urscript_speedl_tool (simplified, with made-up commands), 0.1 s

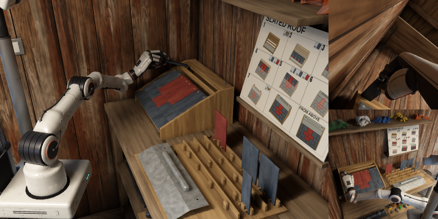R -24 683 1929, 92 19 35, 18 -98 6, 0, tips 21 56 176, 33 77 178, 8 77 179, -14 61 80, -31 59 72. Base. Camera 928, -2 46 89, 100 4 0

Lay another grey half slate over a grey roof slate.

speedl(in_tool([0.004, -0.047, -0.011, 0.14, 0.09, -0.06]), a=5)
rq_move(254)
set_thumb([0.000, 0.000, 0.000])
set_index([0.000, 0.000, 0.000])
set_middle([0.000, 0.000, 0.000])
set_ring([0.000, 0.000, 0.000])
set_little([0.000, 0.000, 0.000])
set_base([0.000, 0.000, 0.00])
